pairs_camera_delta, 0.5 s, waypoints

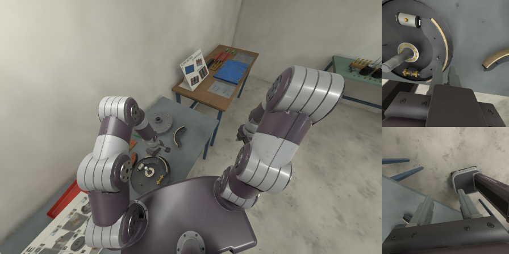R 270 94 680, 0 59 81, 17 80 -58, 54. L -208 177 814, -1 59 81, 52 -69 51, 15. Base. Camera 916, 0 -59 -81

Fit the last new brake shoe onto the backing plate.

R: position x=-1 y=+2 z=-3 rotation rx=+0.2 ry=+0.0 rz=+0.0 | L: position x=-1 y=+2 z=-2 rotation rx=+0.1 ry=+0.0 rz=+0.0 | base forward=+13 left=-8 turn_left=+1.2
